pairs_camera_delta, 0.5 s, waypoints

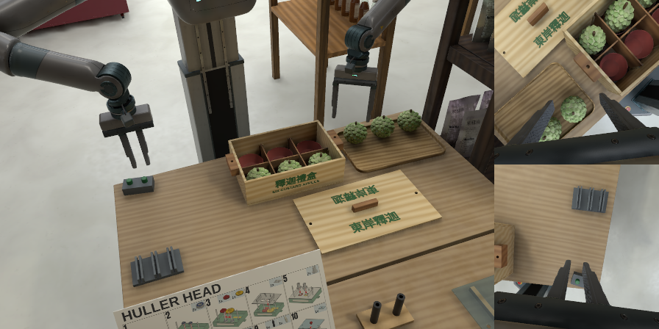R -301 -9 1181, 8 75 66, -96 23 -14, 26. L 348 -164 1404, 4 83 55, -94 -15 29, 100. Base. Camera 1692, -8 -75 -66

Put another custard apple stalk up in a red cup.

R: position x=+0 y=+0 z=+0 | L: position x=+32 y=+0 z=+46 rotation rx=+2.2 ry=+19.8 rz=+17.2 | base forward=+0 left=+0 turn_left=+0.0
